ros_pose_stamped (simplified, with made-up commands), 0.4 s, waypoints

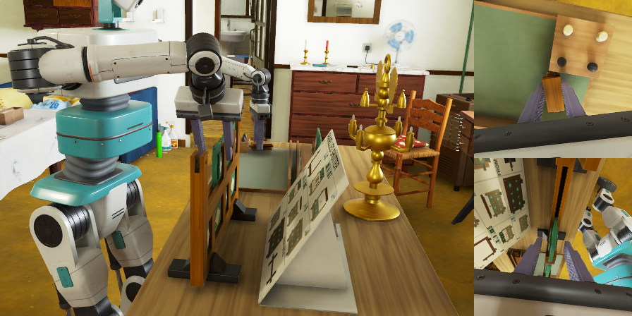R 489 -226 241, -12 51 -85, -97 -23 0, 48. L 317 562 43, 0 0 -100, -55 83 0, 35. Base. Camera 914 -1185 546, -35 89 -29, 93 37 3
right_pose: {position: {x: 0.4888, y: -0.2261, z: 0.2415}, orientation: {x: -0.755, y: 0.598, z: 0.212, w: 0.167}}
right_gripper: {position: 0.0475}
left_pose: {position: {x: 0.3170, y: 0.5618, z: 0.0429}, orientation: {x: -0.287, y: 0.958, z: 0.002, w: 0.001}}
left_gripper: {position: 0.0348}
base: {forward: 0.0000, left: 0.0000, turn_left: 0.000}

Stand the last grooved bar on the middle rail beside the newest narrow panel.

right_pose: {position: {x: 0.4872, y: -0.2277, z: 0.2849}, orientation: {x: -0.754, y: 0.596, z: 0.215, w: 0.172}}
left_pose: {position: {x: 0.3222, y: 0.5233, z: 0.0953}, orientation: {x: -0.320, y: 0.947, z: -0.010, w: -0.028}}
left_gripper: {position: 0.0251}
